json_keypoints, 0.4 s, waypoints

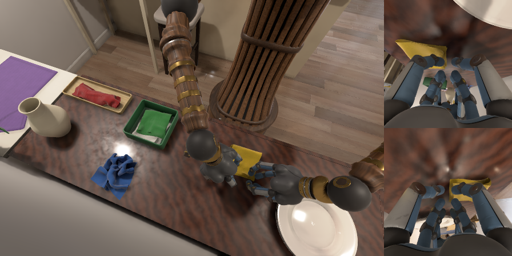R 818 -39 57, -14 37 -92, -70 62 36, 30, tips 0 -25 179, 25 0 179, 0 25 179, -24 0 179. L 814 70 59, -9 -55 -83, 62 62 -48, 30, tips 0 25 179, 25 0 179, 0 -24 179, -25 0 179. Base. Camera 1036 -112 745, -44 -15 -88, -35 93 2
{"right": {"points": [835.5, -83.7, 167.6, 835.7, -54.8, 48.5, 800.9, -23.9, 66.4], "thumb": [0.0, -24.9, 178.9], "index": [24.6, 0.1, 178.8], "middle": [0.2, 24.6, 178.9], "ring": [-24.2, 0.2, 178.7]}, "left": {"points": [824.6, 136.4, 157.9, 828.9, 85.2, 46.7, 798.2, 54.6, 70.7], "thumb": [0.0, 24.7, 178.8], "index": [24.7, -0.1, 178.9], "middle": [0.3, -24.5, 178.9], "ring": [-24.6, 0.4, 178.8]}, "base": [0.0, 0.0, 0.000]}

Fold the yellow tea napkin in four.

{"right": {"points": [834.1, -81.2, 168.9, 835.2, -53.8, 49.4, 799.9, -22.3, 66.9], "thumb": [0.0, -25.4, 178.9], "index": [25.0, -0.1, 178.9], "middle": [-0.3, 24.6, 178.8], "ring": [-24.5, 0.4, 178.7]}, "left": {"points": [824.3, 138.1, 163.5, 830.2, 88.2, 51.7, 798.9, 57.0, 75.2], "thumb": [0.0, 24.6, 179.4], "index": [24.7, 0.0, 179.0], "middle": [0.4, -24.6, 178.8], "ring": [-24.4, 0.4, 179.0]}}
